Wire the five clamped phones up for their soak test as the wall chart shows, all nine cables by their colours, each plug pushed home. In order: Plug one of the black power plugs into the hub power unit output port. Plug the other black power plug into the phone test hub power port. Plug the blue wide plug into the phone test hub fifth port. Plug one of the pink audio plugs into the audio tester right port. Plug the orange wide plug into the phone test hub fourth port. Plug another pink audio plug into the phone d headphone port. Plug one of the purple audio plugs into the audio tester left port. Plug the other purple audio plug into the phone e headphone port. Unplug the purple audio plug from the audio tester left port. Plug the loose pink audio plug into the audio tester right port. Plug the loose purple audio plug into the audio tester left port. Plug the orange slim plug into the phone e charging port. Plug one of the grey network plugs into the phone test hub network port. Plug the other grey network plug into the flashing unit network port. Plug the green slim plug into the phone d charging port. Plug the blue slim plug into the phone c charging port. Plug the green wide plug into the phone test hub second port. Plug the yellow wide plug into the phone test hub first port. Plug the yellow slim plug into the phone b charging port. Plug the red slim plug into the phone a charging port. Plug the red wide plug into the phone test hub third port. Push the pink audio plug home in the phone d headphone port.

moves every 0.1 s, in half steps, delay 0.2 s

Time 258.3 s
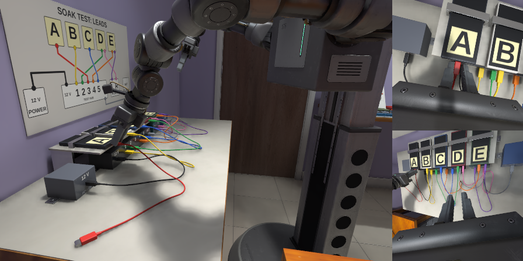C516 R478505502463587468492531595017e523439581 L437557411451587508517501599017e506467363

L526460481500498500500
L535452461500494500500
L534462428500484500500e527462440
L531482400501472498500
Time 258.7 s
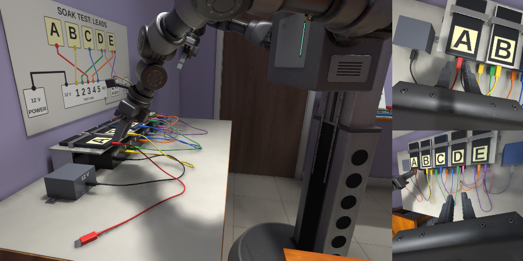C516 R478506502463587468492531595017e523439581 L442549405450586507514501599025e508462357

L528498383501464498500
L524502382500458500500
L522504381500454500500
L524504382500452500500e527498455
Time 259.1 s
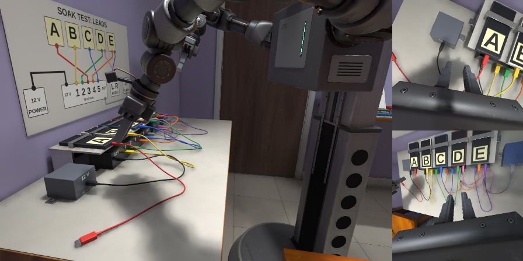C516 R478505502463587468492531595017e523439581 L448548383450587494489500599025e514459344

L526504382500452500500e524496460
L524504382500452500500
L521516383500454500500
L516534389498458499500
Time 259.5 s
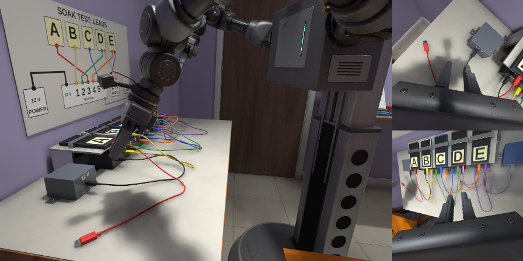C516 R478505502463587468492531595017e523438581 L452549362454587481461500592025e520459335

L506560413498464499500
L496574439500472500500
L493568466500482500500
L493550486
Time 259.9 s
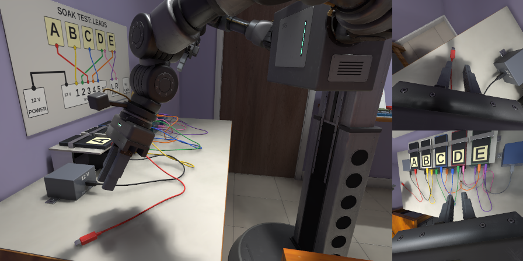C516 R478505502463587468492531595017e523438581 L454559344461587469439500579025e521467332

L495526496
hold
hold
L502498501500498500500
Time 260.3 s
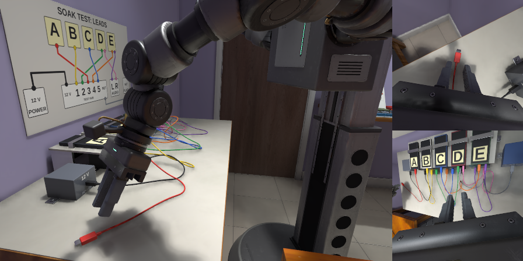C516 R478505502463587468492531595017e523438581 L452566342462587468436500577025e520472333

hold
L499500502
hold
L496508498
